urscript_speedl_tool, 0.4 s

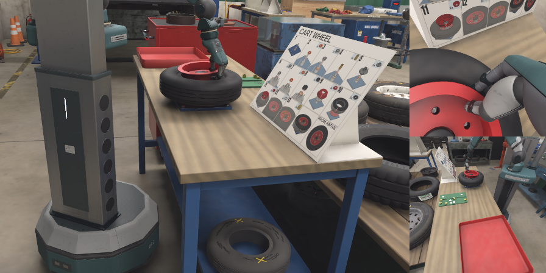R 49 333 1378, -17 90 40, 57 41 -71, 0, tips 16 37 124, 24 51 125, 7 51 125. Base. Camera 1261, 2 39 92, 100 -5 0

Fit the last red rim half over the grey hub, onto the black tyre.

speedl(in_tool([0.007, -0.001, 0.022, 0.06, 0.00, 0.03]), a=5)
rq_move(233)
set_thumb([-0.008, -0.084, 0.033])
set_index([0.005, 0.037, 0.012])
set_middle([0.005, 0.046, 0.021])
set_base([0.000, 0.000, -0.002])
